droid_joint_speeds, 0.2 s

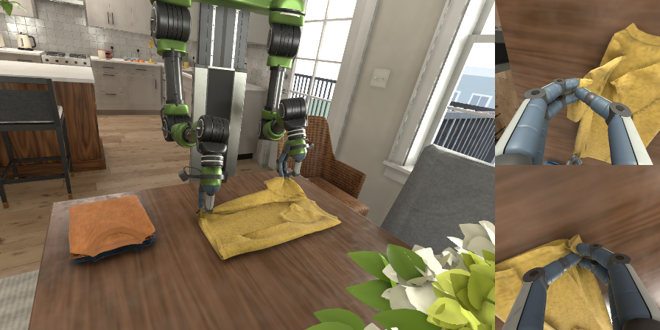R joints -15 9 103 -9 -84 -168, 524 -118 39, -18 -6 -98, -98 -2 18, 0, tips 0 -5 141, 12 7 145, -12 7 145. L joints -10 -5 128 -13 -97 -158, 417 177 92, -18 -5 -98, 94 29 -19, 0, tips 0 4 141, 12 -6 144, -12 -5 144. Torso joints 553. Base. Camera 1158 -210 465, -87 28 -39, 26 96 12

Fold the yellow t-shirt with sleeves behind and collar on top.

[0.00, 0.00, 0.00, 0.00, 0.02, 0.00, 1.00, 0.000, 0.000, 0.000, 0.000, 0.000, 0.000, 0.000, 0.000, 0.000, -0.01, 0.04, 0.06, -0.01, -0.10, -0.02, 1.00, 0.000, 0.000, 0.000, 0.000, 0.000, 0.000, 0.000, 0.000, 0.000, 0.000, 0.000, 0.000, 0.00]
